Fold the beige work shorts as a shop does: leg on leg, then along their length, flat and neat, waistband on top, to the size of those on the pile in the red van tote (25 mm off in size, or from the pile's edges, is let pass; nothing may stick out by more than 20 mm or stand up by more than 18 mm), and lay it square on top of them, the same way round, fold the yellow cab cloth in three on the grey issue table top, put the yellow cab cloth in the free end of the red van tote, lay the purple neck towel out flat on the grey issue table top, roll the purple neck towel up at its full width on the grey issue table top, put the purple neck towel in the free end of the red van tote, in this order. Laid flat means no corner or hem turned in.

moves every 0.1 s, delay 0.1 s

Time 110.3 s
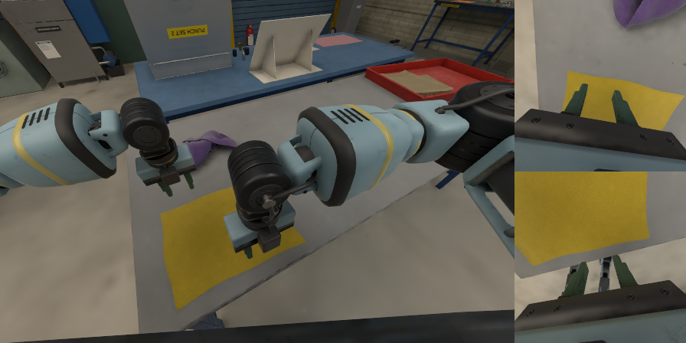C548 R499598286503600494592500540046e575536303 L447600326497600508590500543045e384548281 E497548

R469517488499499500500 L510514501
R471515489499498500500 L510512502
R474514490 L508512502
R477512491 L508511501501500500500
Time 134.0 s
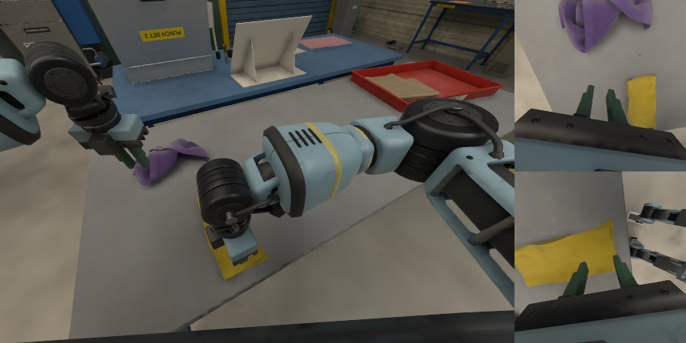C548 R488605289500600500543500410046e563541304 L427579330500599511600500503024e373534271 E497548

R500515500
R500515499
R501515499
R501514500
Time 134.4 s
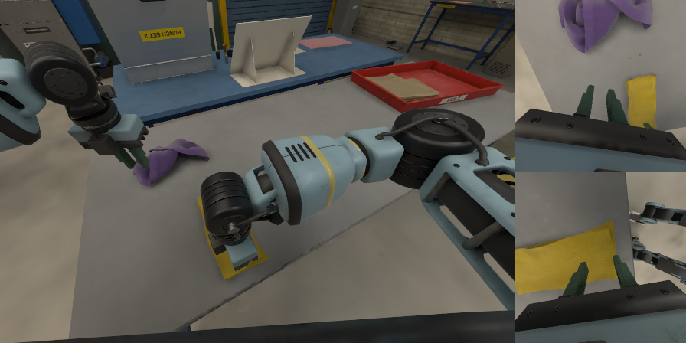C548 R488612289500600500543500410046e563545304 L427579330500599510600500503024e373534271 E497548

R500512500
R500511499
R500509500
R500507501
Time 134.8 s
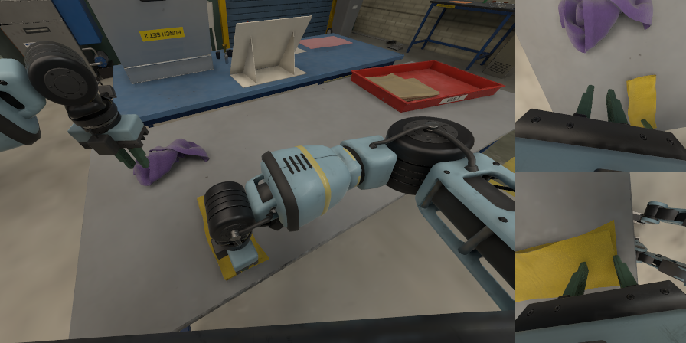C548 R488617289501600500543500410046e562548303 L427579330500599510600500503024e373534271 E497548

R500504500
hold
hold
R500503501500500500497
R499503501
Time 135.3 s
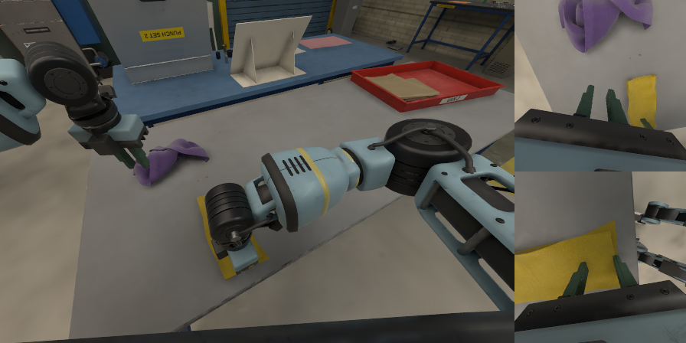C548 R488618289501600500543500410047e562549303 L427579330500599511600500503024e373535271 E497548

R499503501500500500497
R499503502
R499503502501500500497
R499503502
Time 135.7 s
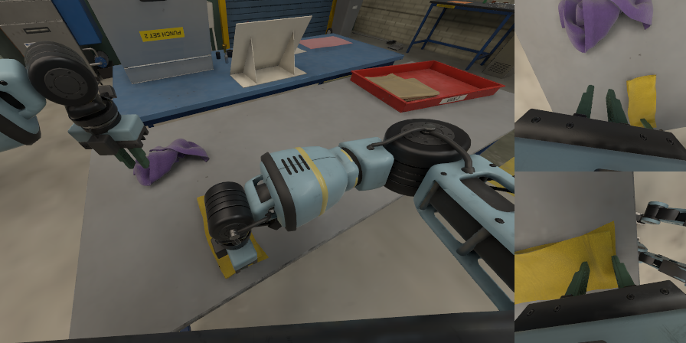C548 R488618289501600500543499410039e562549303 L427579330500599511600500503024e373535271 E497548

R500503502500501501497
R500503502
R500503502500500500497
R499503502
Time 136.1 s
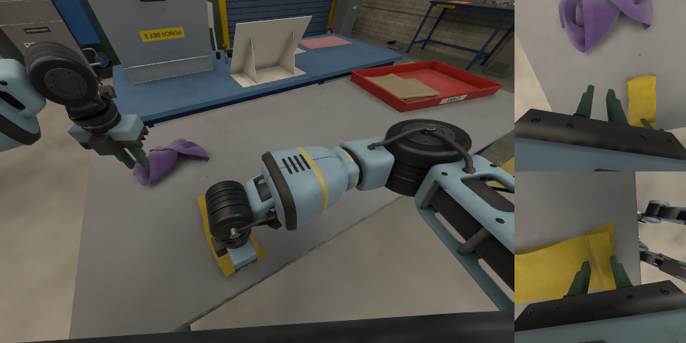C548 R487618290500600500543500410034e562549303 L427579330500599511600500503024e373535271 E497548

R499503502501500500497
R499503502
R500503502500500500497
R500503502
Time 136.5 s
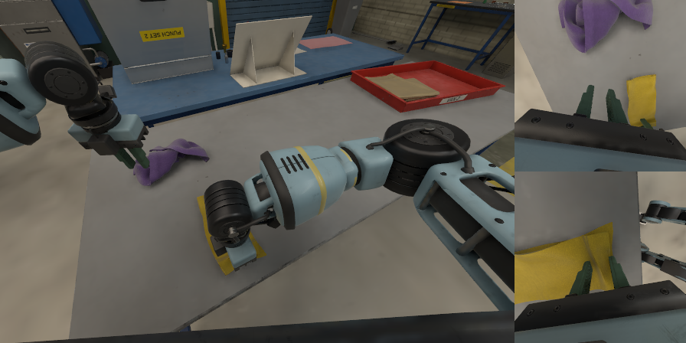C548 R487618290500600500543500410030e562549303 L427579330500599511600500503024e373535271 E497548

R499503502501500500497
R499503503501500500500
R499503503500500500497
hold
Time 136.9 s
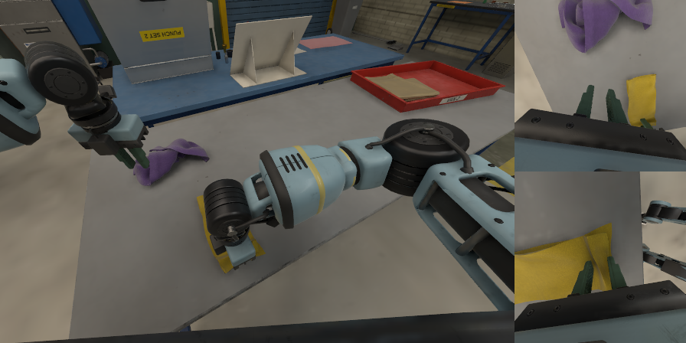C548 R487618291500600500543500410025e562549303 L427579330500599511600500503024e373535271 E497548

R500503502501500500497
R500503502
R499503502500500500497
R499503502
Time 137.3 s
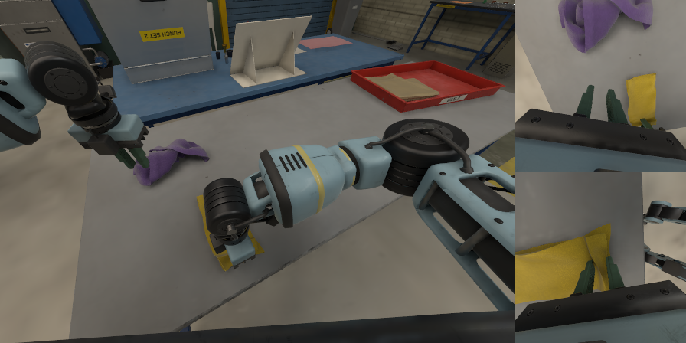C548 R487618292500600500543500410020e561549303 L427579330500599511600500503024e373535271 E497548

R499503502500500500497
hold
R500503501501500500497
hold
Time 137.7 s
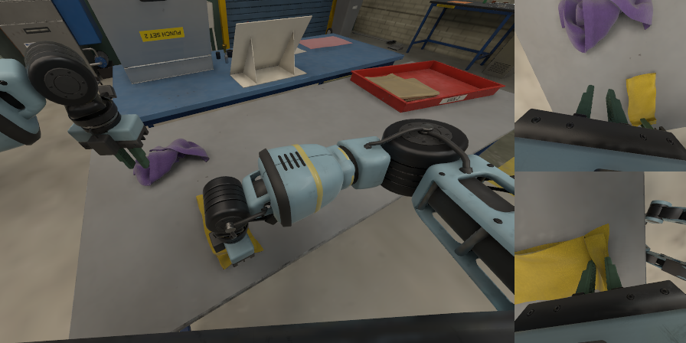C548 R486618292500600500543500410016e561549303 L427579330500599511600500503024e373535271 E497548

R500503501500500500497
hold
R500503501500500500497
hold
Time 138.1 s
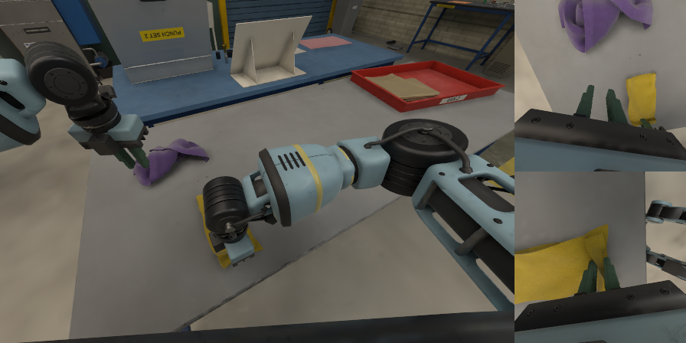C548 R486618292500600500543500410013e561549303 L427579330500599511600500503024e373535271 E497548

R501503500500500500497
hold
R501503500500500500497
hold
R501503500500500500497
hold
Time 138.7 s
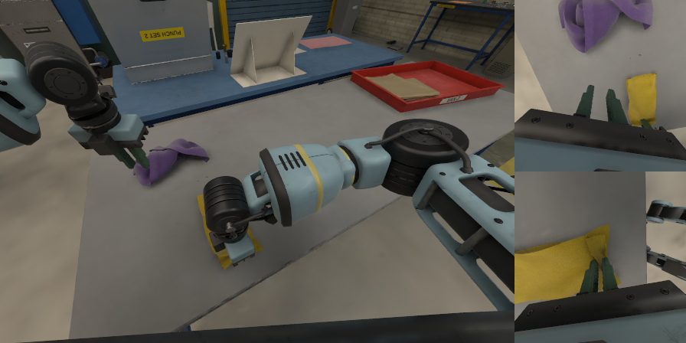C548 R486618292500600500543500410009e561549303 L427579330500599511600500503024e373535271 E497548

hold
hold
R501502500500500500497
hold
R500500500
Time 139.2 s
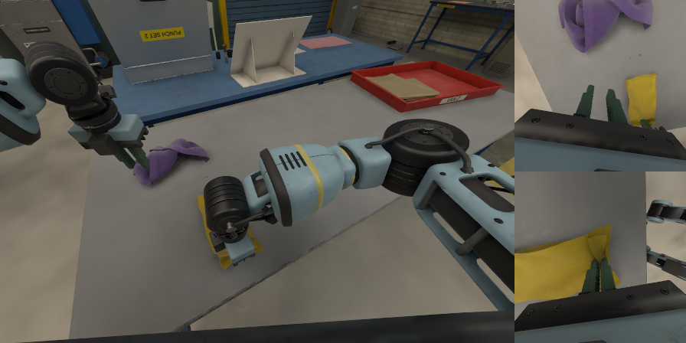C548 R486618292500600500543500410005e562549303 L427579330500599511600500503024e373535271 E497548

R500498500500500499505
R499493501
R499488502500500500505
R499484504
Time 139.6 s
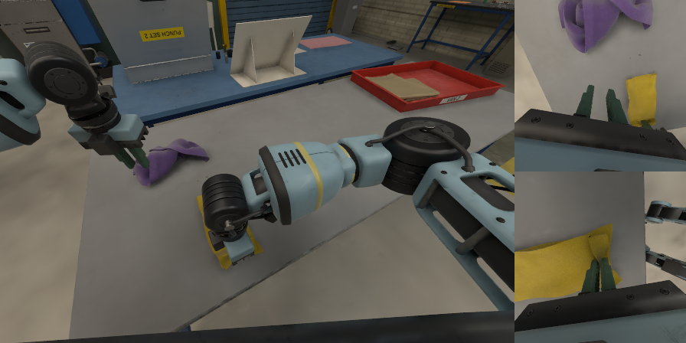C548 R486616293500600500543500410006e561549303 L427579330500599510600500503024e373534271 E497548

R498481505
R497479506501501500500e499484501
R496477508502502501500
R494474512503502501500
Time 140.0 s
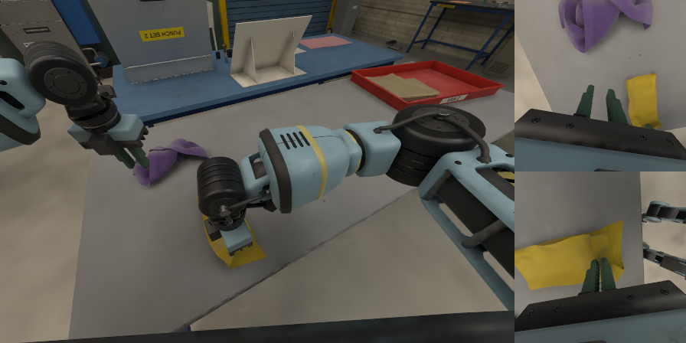C548 R485607295500600501542501409006e561543304 L427579329500599510600500503024e373534270 E497548

R493471516503502501500
R492468518503502501500
R493467519503502501500
R495466519503502502500
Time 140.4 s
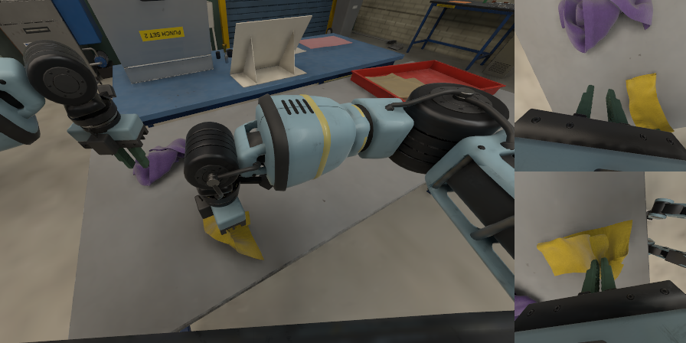C548 R482594302498600505540505408006e560536303 L427579329500599511600500503024e373534270 E497548

R498467519503503501500
R501467519503505501500
R503467520503507501500
R506467522503507501500
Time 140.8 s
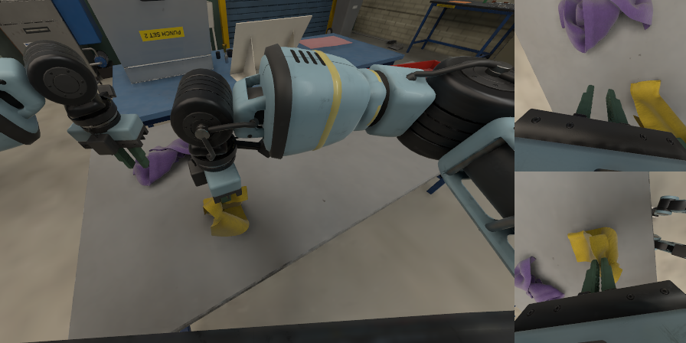C548 R482580310497600509534510407006e560529303 L427579329500599511600500503024e373534271 E497548

R509469521503507501500
R511472520503507501500
R513475520502507500500
R516479518502505500500
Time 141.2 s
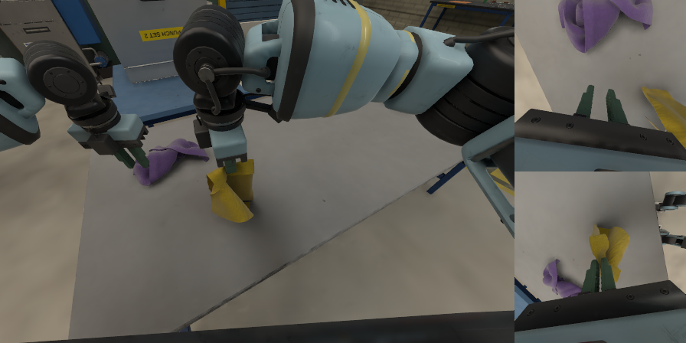C548 R486567318497599514524514404006e564522302 L427579330500599511600500503024e373534271 E497548

R518483515502504500500
R520486513502504500500
R521487512501504500500
R522487512501504500500e517492496
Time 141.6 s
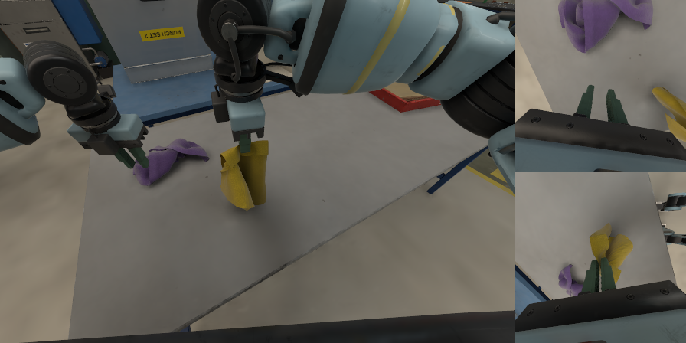C548 R494560325498599516518516403006e569519300 L427579329500599510600500503024e373534271 E497548

R523488511501504500500e519492495
R524489509501503500500
R526491508501503500500
R526491507501503500500
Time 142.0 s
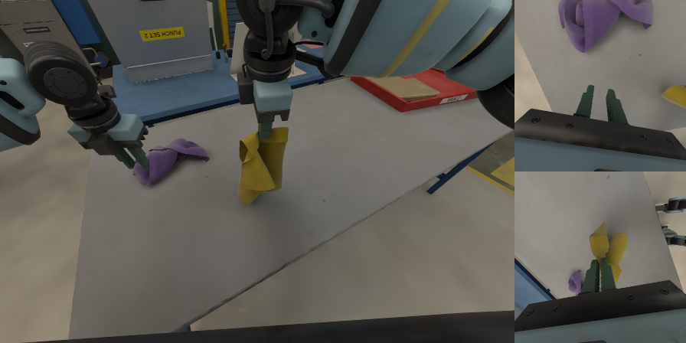C548 R505555329498598518513518402006e577516298 L427579329500599510600500503024e373534271 E497548

R526492507500503500500
R526493506500503500500
R525495505501503500500
R524496504501502500500
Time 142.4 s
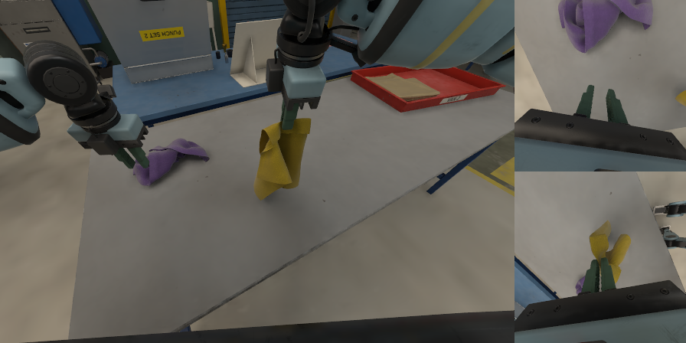C548 R516551331499598518508518402006e586515296 L427579329500599511600500503024e373534270 E497548

R524497504501502500500
R523498504500502500500
R521498503500502500500
R519499502500502500500
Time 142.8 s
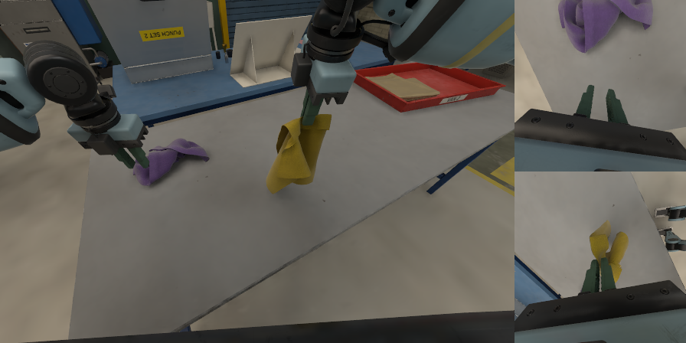C548 R526550333499598519505519402006e594516293 L427579330500599511600500503024e373534270 E497548

R517500501501502500500
R510500501
R503500500
R500500500
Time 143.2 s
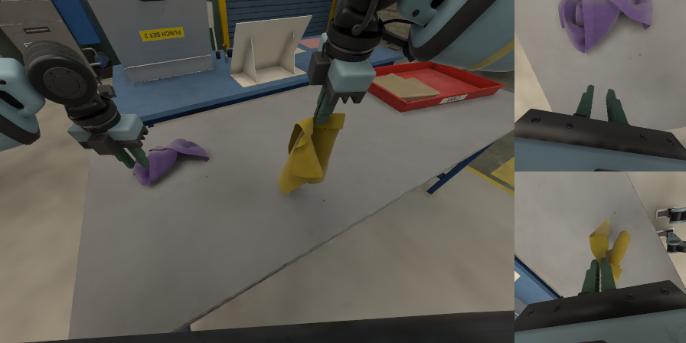C548 R532550333499598520503520402006e599517291 L427579330500599511600500503024e373534271 E497548

hold
hold
hold
hold
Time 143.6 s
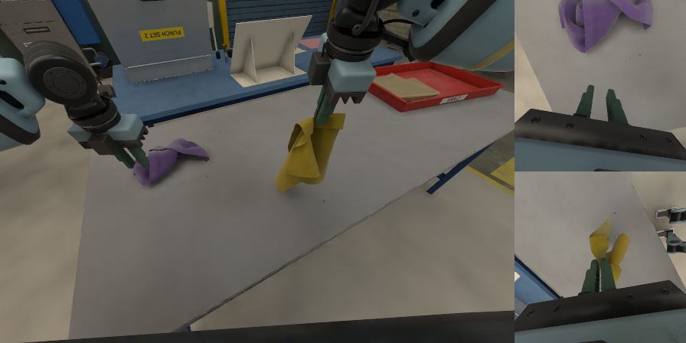C548 R532550333500598520503520402006e599517291 L427579329500599510600500503024e373534271 E497548

hold
hold
hold
hold
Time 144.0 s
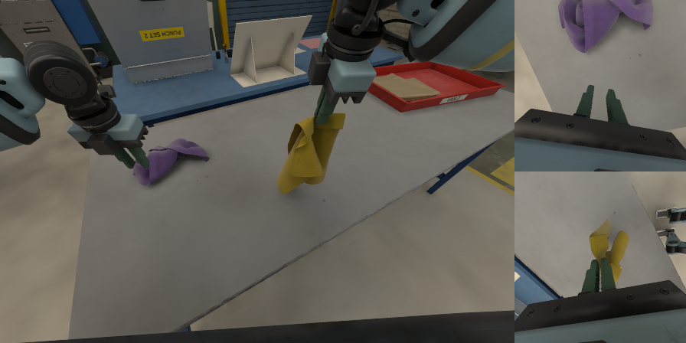C548 R532550333500598520503520402006e599517291 L427579329500599510600500503024e373534271 E497548

hold
B499498501
B498495503
B497491505
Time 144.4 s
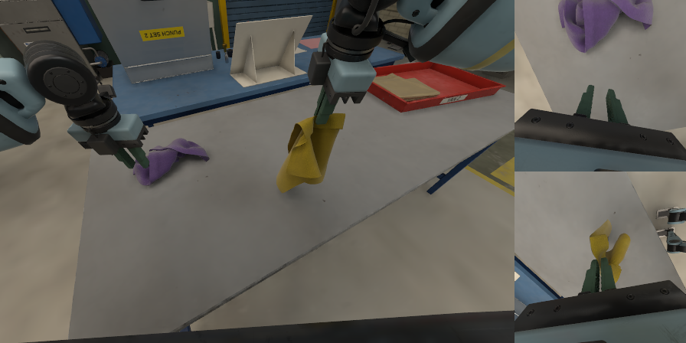C548 R532550333500598520503520402006e599517291 L427579329500599510600500503024e373534271 E497548

B495488507
B493485508
B492482510
B491478512
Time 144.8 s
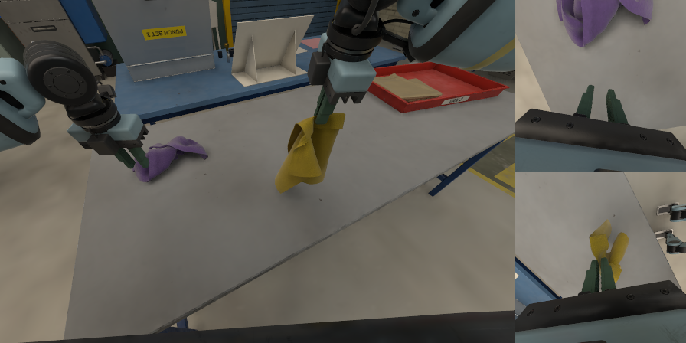C548 R532550333500598520503520402006e599517291 L427579329500599510600500503024e373534271 E497548

B490475514
B489473515
B488471516
B487469517
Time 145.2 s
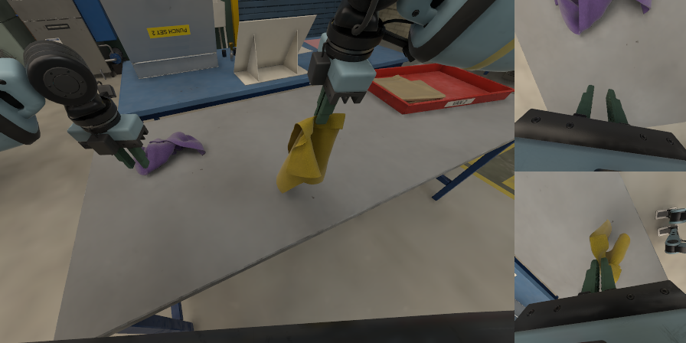C548 R532550333500598520503520402006e598517291 L427579329500599510600500503024e372534272 E497548

B486467518
B486465519
B485463520
B485462521
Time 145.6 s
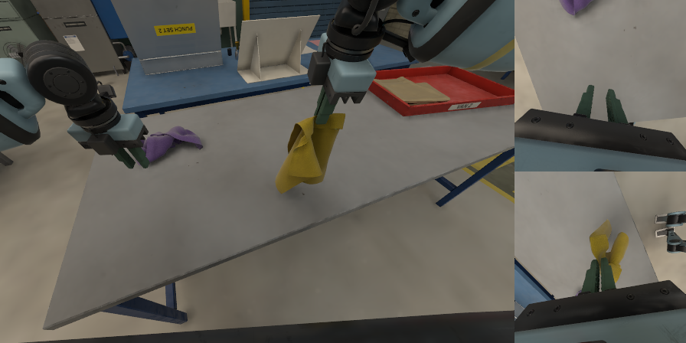C548 R532550333500598520503520402006e598517291 L427579330500599511600500503024e372534272 E497548

B484461521
B484460522
B484460522
B484460522
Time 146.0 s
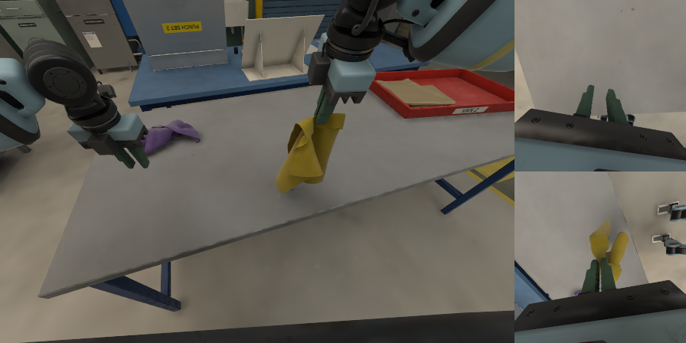C548 R532550333500598520503520402006e598517291 L427579330500599511600500503024e372534273 E497548

B484460521
B484461521
B484462521
B485463521
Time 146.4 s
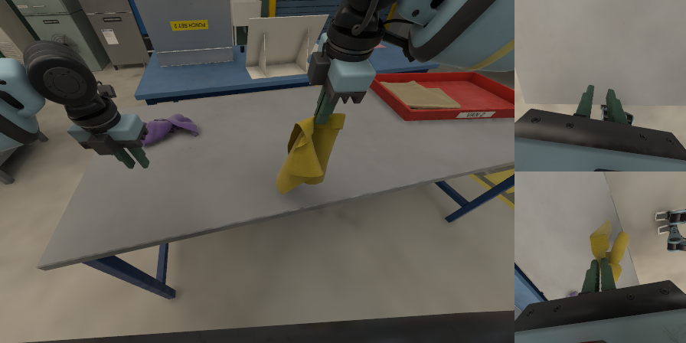C548 R532550333500598520503520402006e598517291 L427579330500599511600500503024e372534272 E497548

B485464520
B486465519
B487467518
B488469517
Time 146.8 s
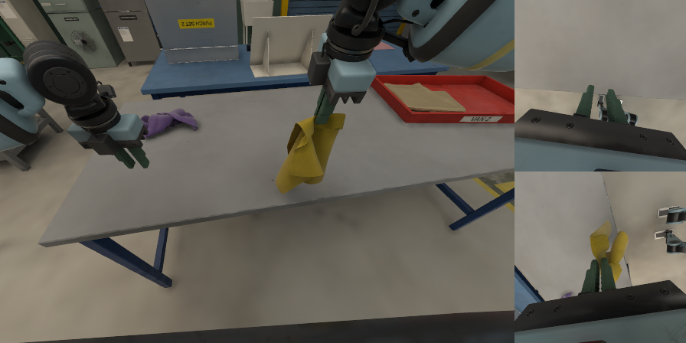C548 R532550333500598520503520402006e598517291 L427579330500599511600500503024e372534272 E497548

B488472515
B489475514
B491477513
B492480511
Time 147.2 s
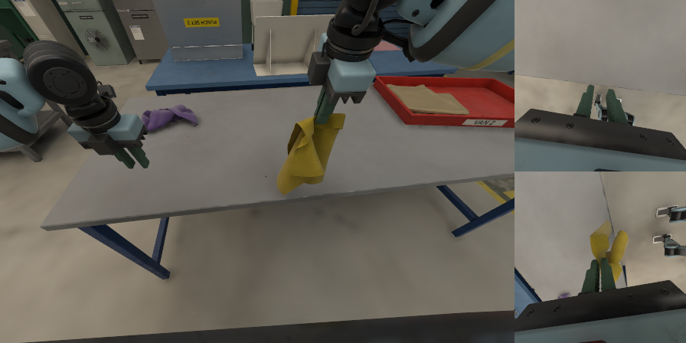C548 R532550333500598520503520402006e598517291 L427579330500599511600500503024e372534272 E497548

B493483509
B494487507
B495490506
B497493504
